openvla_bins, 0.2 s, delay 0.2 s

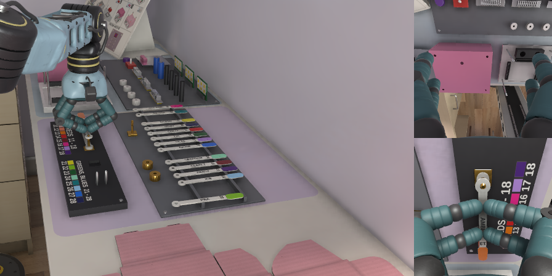R -245 -11 928, -8 90 43, -92 10 -38, 0, tips 19 -8 109, 19 8 109, -19 8 109, -19 -8 108. L -273 -400 1240, -8 90 43, 38 42 -82, 112, tips 19 66 131, 19 -66 131, -19 -66 131, -19 66 131. Base. Camera 1216, 8 -90 -43

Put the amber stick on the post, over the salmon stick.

128 132 130 128 128 128 0 128 126 129 128 130 129 128 130 130 128 126 130 128 128 128 128 128 128 255 128 128 128 128 128 128 128 128 128 128 128 128 128 128 128
